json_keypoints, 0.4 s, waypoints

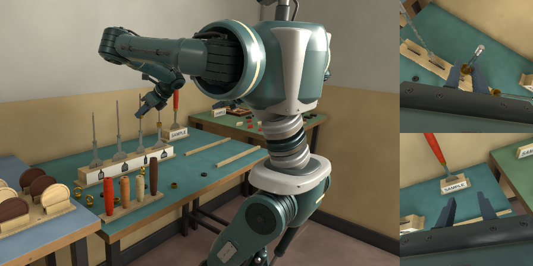R 474 -331 207, 87 -7 -50, -9 -100 0, 42. L 545 76 218, 66 25 -71, 35 -94 0, 22. Base. Camera -373 782 502, 62 -72 -30, -75 -66 4
{"right": {"points": [369.9, -322.0, 266.6, 476.5, -299.8, 207.3, 471.0, -362.1, 207.0]}, "left": {"points": [465.4, 46.7, 302.9, 552.1, 56.6, 217.9, 537.4, 95.9, 217.9]}, "base": [0.0, 0.0, 0.000]}

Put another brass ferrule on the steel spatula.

{"right": {"points": [369.9, -322.0, 266.6, 476.5, -299.8, 207.2, 471.0, -362.0, 207.0]}, "left": {"points": [465.6, 46.7, 256.3, 548.7, 66.4, 171.4, 541.7, 85.5, 171.3]}, "base": [0.0, 0.2, 0.000]}
